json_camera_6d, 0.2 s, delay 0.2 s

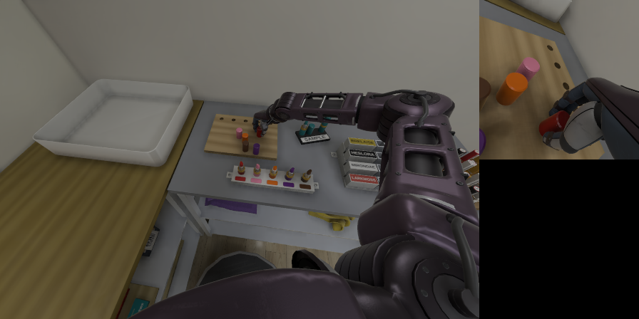R 80 -113 681, 0 58 81, -53 -69 49, 19, tips 12 22 105, 20 53 106, 6 54 106, -8 34 55, -18 33 50. Head -14 54. Camera 528, 0 -58 -81
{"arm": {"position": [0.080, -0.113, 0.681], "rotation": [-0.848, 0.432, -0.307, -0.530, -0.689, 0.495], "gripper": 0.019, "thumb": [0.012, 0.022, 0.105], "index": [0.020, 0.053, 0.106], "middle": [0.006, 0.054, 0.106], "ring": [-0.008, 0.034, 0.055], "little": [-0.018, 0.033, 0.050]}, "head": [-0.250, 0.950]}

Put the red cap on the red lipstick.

{"arm": {"position": [0.080, -0.115, 0.678], "rotation": [-0.848, 0.432, -0.307, -0.530, -0.689, 0.495], "gripper": 0.002, "thumb": [0.014, 0.042, 0.099], "index": [0.019, 0.045, 0.103], "middle": [0.005, 0.044, 0.102], "ring": [-0.008, 0.034, 0.052], "little": [-0.017, 0.034, 0.047]}, "head": [-0.250, 0.950]}
